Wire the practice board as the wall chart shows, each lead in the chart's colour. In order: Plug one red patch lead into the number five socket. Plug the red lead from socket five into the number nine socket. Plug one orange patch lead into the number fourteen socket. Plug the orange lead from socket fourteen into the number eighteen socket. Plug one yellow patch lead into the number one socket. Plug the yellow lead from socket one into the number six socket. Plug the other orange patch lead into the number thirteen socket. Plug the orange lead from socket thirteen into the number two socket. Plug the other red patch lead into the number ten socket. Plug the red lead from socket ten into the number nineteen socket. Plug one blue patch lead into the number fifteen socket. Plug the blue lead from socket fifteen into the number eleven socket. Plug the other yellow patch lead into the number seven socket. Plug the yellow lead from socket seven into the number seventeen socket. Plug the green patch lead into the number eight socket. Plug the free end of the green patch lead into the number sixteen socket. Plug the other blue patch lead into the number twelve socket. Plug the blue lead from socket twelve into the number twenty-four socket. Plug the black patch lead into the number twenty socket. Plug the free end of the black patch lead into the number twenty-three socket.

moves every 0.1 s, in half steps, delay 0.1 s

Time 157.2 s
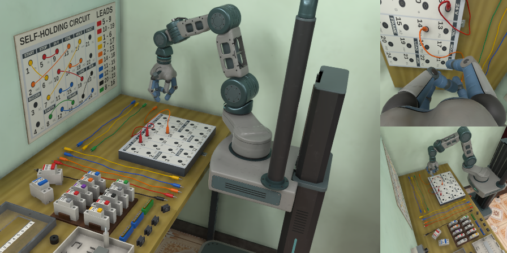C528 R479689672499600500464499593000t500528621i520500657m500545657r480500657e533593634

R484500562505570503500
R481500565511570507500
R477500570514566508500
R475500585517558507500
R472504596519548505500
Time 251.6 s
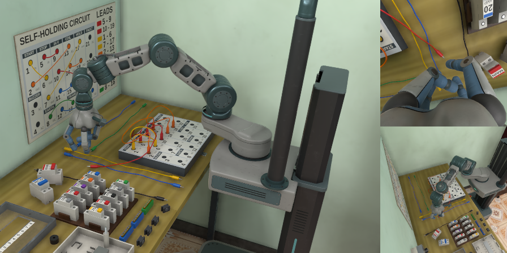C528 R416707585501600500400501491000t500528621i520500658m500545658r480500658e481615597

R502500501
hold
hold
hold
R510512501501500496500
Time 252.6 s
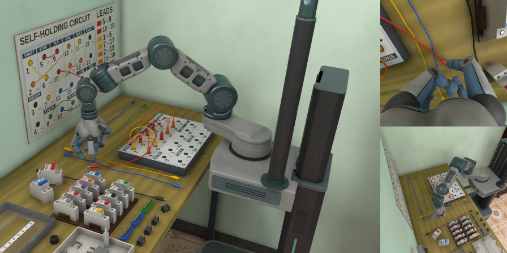C528 R424716586508600501401508491000t500528621i520500658m500545658r480500658e481616598

R516528502
R506528502
R500524500
R500518500
R500512500
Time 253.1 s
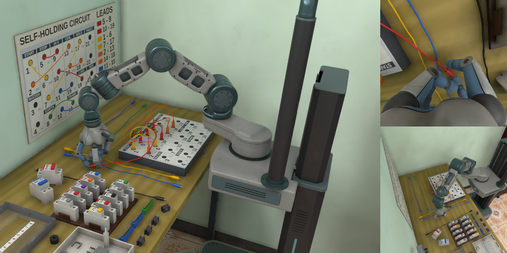C528 R426723587510600501401510491000t500528621i520500658m500546658r480500658e480619597

R500508500m500499499
R500504500
Rm500500499
hold
Rm500501501
Ri492500500r509500500
Ri487500497m500495502r513500497
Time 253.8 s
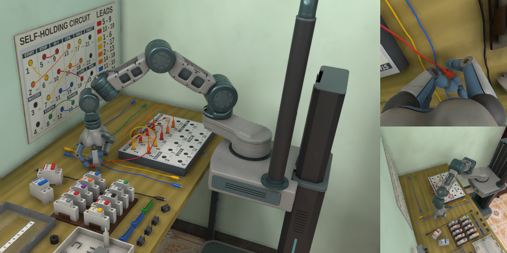C528 R426723587509600501401509491000t500528621i519500658m500545657r481500658e479619597

Ri487500496m500491502r514500496
Ri487500494m500490501r512500494
Ri484500492m500487500r515500492
Ri484500491m500486497r518500489
Rm500486495
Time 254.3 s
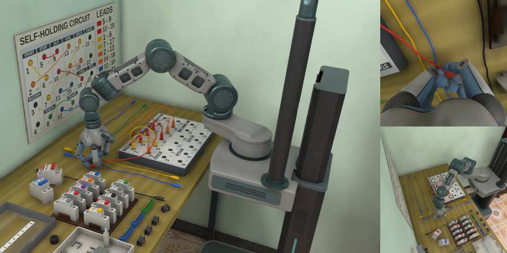C528 R426723586509600501401509491000t500528621i510500656m500542660r490500656e480619597

Rm500490496
Rm500492496
hold
hold
hold
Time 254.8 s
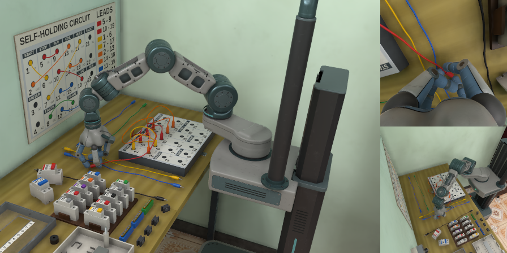C528 R426723587509600501401509491000t500528621i510500656m500543658r490500656e480619597

R504484501
R507462504500504500500
R513430512500508500500m500499500
R522404518500514500500m500505502e550454524
R531388525499520502500m500510503
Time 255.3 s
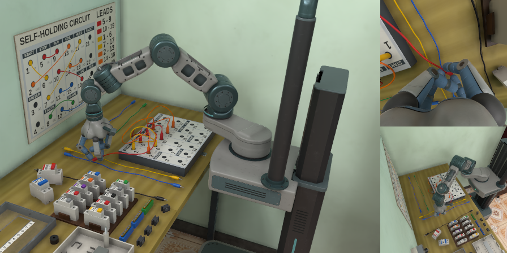C528 R429710589509600500400509496000t500528621i510500656m500539657r490500656e486612600

R541386534499524502500m500511503
R555404543501526502500m500505501
R569430553502526501500m500498499
R583460568500528500500
R593482577499528502500
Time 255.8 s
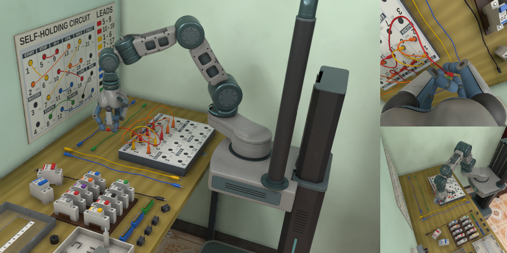C528 R445688601506600499402506520000t500528621i510500656m500544658r490500656e508597610

R602496583499526502500
R604498583500526500500
R604500583502526501500
R605500582502526501500
R605500582502526501500
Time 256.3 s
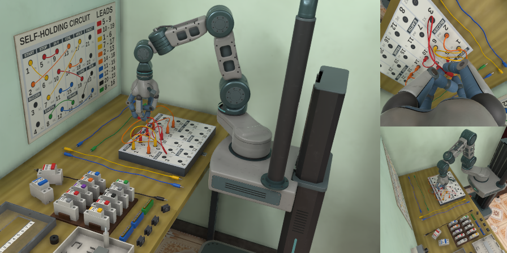C528 R472688623503600499410503543000t500528621i510500656m500543658r490500656e535590620

R603500581501526502500
R602500583502526501500
R603500581502526501500
R596506575502526501500
R584512566502524501500
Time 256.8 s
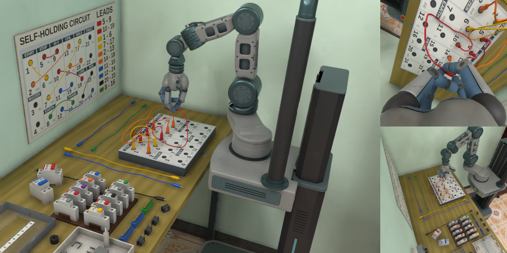C528 R499688644500600499423501563000t500528621i510500656m500543658r490500656e558588622

R560516547502518501500
R536518528500510500500
R515510514501504498500
Re502502507
hold
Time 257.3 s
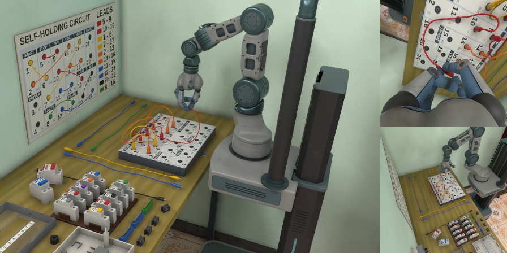C528 R508692652500600500429501570000t500528621i510500656m500543658r490500656e562588623

hold
hold
hold
hold
R503500497489500489500
